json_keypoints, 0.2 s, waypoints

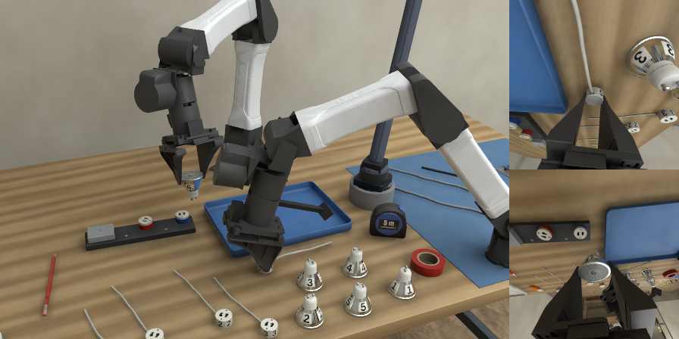R 308 -271 121, 16 34 -93, -89 47 1, 49. L 349 -64 23, 19 -20 -96, 72 70 -1, 27. Camera 1015 349 643, -73 -48 -48, -55 83 0
{"right": {"points": [288.3, -311.3, 232.1, 338.3, -287.0, 120.3, 277.4, -255.0, 121.2]}, "left": {"points": [326.6, -39.9, 138.0, 365.6, -47.8, 22.4, 332.1, -80.3, 22.8]}}

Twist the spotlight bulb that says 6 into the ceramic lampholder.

{"right": {"points": [263.9, -300.9, 244.5, 322.2, -255.6, 144.6, 264.3, -228.2, 143.9]}, "left": {"points": [322.9, -38.8, 158.6, 351.9, -57.7, 42.3, 325.9, -83.3, 45.8]}}
